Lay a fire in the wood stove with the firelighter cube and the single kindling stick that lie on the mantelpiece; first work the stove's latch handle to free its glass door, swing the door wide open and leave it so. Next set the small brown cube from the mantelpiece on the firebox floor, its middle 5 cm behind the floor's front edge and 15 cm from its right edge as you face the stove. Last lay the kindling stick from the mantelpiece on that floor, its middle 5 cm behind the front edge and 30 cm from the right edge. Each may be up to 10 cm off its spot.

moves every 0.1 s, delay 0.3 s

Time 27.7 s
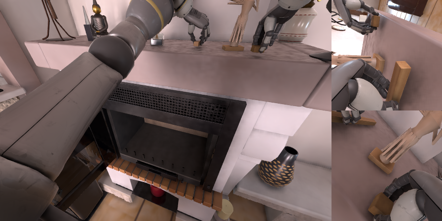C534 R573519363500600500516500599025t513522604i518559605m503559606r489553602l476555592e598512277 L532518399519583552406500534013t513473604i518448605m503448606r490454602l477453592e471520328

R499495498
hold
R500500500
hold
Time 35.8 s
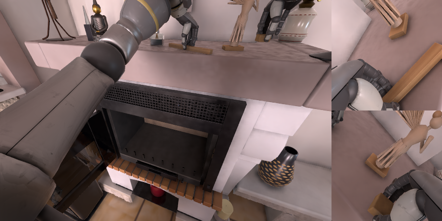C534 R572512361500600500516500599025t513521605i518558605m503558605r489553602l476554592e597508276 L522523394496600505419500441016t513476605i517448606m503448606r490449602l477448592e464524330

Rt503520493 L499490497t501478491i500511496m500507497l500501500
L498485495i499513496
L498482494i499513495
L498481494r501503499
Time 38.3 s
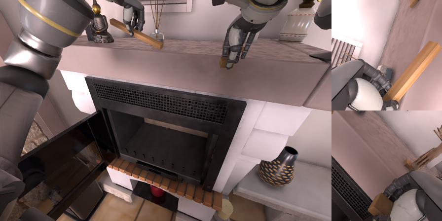C534 R540523338501599512517488598025t513521604i518558605m503558605r489553602l476554592e601512274 L475509376485588545433524430012t513473604i517448605m503449605r490452602l477452592e417534321

R481546502499503500500 L471548488498497501500
R481547503498502500500 L476551492497497500500
R482547504498502500500 L481553497495498499500
R483547506499502499500 L485555500494498498500
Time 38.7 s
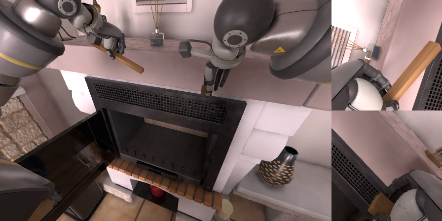C534 R530545337502599511522489597025t513521604i518558605m503558605r489553602l476554592e597519280 L457528368478586547437524426012t513473604i517448605m503449605r490452602l477452592e397542306

R484547506499502499500e484526513 L488556502493498497500
R485548505498502500500e486529511 L490557502494498496500
R487548506498502500500 L493557503494499496500
R488548507499502500500 L497557502493500496500t497479491r500504498
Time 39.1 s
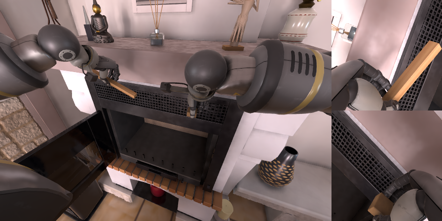C534 R522565339503600509524491597025t513521604i518558605m503558605r489553602l476554592e591528286 L450551366479589540440520423012t513473604i517448605m503449605r490452602l477452592e384540289

R488549508499501501500 L500557503492500496500
R489548511499501501500 L502557505492500496500
R490547515498501501500 L504557507492500496500
R492546518498500501500 L506556510491500496500
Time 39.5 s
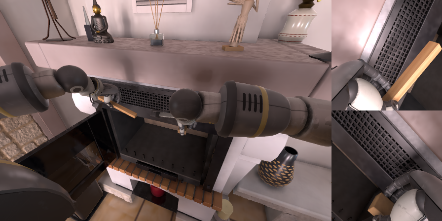C534 R516586342503600506527493596025t513521604i518558605m503558605r489553602l476554592e585540290 L447576367484594530442515420012t513473604i517448605m503449605r489451602l477452592e381537283

R494545522498499501500 L507555514491500496500
R496543525498499501500 L509555516491500497500e518530521
R498537524498499501500 L509549516491500498500e519527520
R501530521 L509538514493500498500e518525516
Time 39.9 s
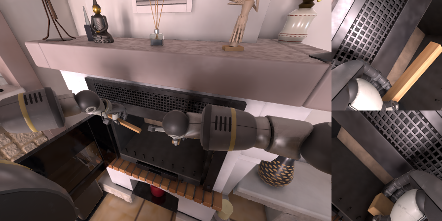C534 R512606348502600503528496596025t513521604i518558605m503558605r489553602l476554592e578550292 L449601370490598518442509419012t512473604i517448605m503449605r489451602l477452592e384546288

R502522516500500501500 L507529509495500498500
R501516511 L506521506497500499500
R501509507 L504512504
R500504503500499500500 L502505502499500500500
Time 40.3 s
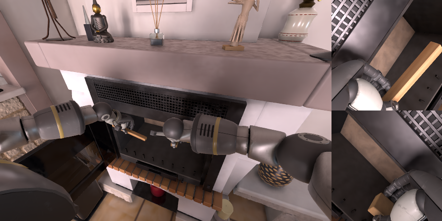C534 R511621358501600501527499596025t513521604i518558605m503558605r489553602l476554592e571558292 L453620376493600506443501418012t512473604i517448605m503449605r489451602l477452592e391558296

hold
R500499499500500500500
hold
R501501500 L500500500
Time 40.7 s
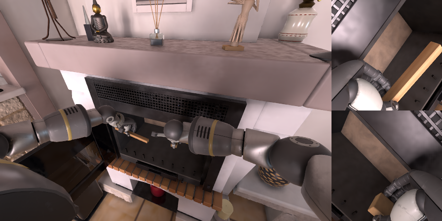C534 R511625360500600500526499597025t513521604i518558605m503558605r489553602l476554592e568561292 L454624377494600503443499418012t512473604i517448605m503449605r489451602l477452592e395562298

R500504501t502519495m501492497e500504500 L500503500e499505499
R500509500e499506501 L500508500e500511498
R500513500e499509501 L500513499e500516498
R500516500e500512502 L500517500e500519499
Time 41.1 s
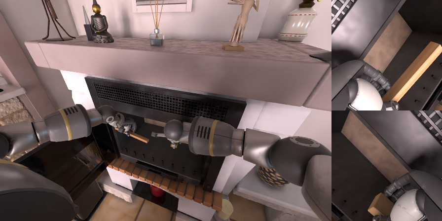C534 R512625360500600500526499596025t513521604i518558605m503558605r489553602l476554592e569561292 L454624377494600503443499418012t512473604i517448605m503449605r489451602l477452592e395562298

R500522500e500517503 L500522500e500524499
R500526500e500520503 L500525501e500526500
R500527500e500522504 L500527500e500525500
R500526500499500500500e501522505 L500527500e500524501
